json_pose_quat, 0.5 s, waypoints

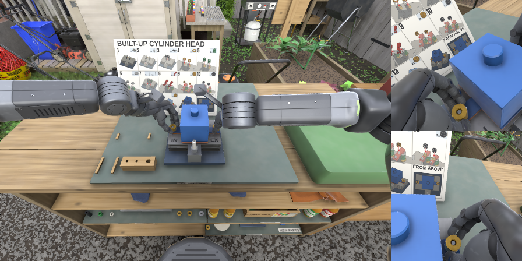R 462 -73 96, 17 29 -94, 86 -50 0, 22, tips 13 28 124, 25 64 125, 7 65 125, -10 40 60, -22 40 54. L 462 83 95, -11 -33 -94, -95 30 0, 21, tips 16 -28 125, 24 -64 126, 6 -64 124, -10 -40 60, -22 -40 54. Base. Head 0 45. Camera 72 0 496, 68 0 -73, 0 -100 0
{"right": {"position": [0.462, -0.073, 0.096], "rotation": [0.085, -0.854, -0.491, -0.149], "gripper": 0.022, "thumb": [0.013, 0.028, 0.124], "index": [0.025, 0.064, 0.125], "middle": [0.007, 0.065, 0.125], "ring": [-0.010, 0.040, 0.060], "little": [-0.022, 0.040, 0.054]}, "left": {"position": [0.462, 0.083, 0.095], "rotation": [0.143, 0.581, -0.795, 0.102], "gripper": 0.021, "thumb": [0.016, -0.028, 0.125], "index": [0.024, -0.064, 0.126], "middle": [0.006, -0.064, 0.124], "ring": [-0.010, -0.040, 0.060], "little": [-0.022, -0.040, 0.054]}, "base": [0.000, 0.000, 0.000], "head": [0.001, 0.787]}

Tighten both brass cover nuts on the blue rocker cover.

{"right": {"position": [0.462, -0.074, 0.096], "rotation": [0.137, -0.607, -0.776, -0.100], "gripper": 0.024, "thumb": [0.014, 0.027, 0.124], "index": [0.024, 0.066, 0.125], "middle": [0.007, 0.067, 0.126], "little": [-0.021, 0.040, 0.054]}, "left": {"position": [0.461, 0.081, 0.096], "rotation": [0.092, 0.842, -0.510, 0.148], "gripper": 0.027, "thumb": [0.016, -0.025, 0.125], "index": [0.024, -0.068, 0.126], "middle": [0.005, -0.067, 0.124], "ring": [-0.010, -0.040, 0.061], "little": [-0.021, -0.040, 0.054]}, "base": [0.000, 0.000, 0.001]}
